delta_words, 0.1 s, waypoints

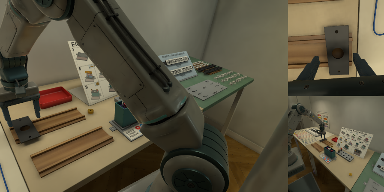R -368 420 518, 1 100 0, -71 0 -71, 74. Camera 1282, 6 48 88, 99 -12 0

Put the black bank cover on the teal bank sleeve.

R left 4 down 2 near 1 cw 1 tipleft 1
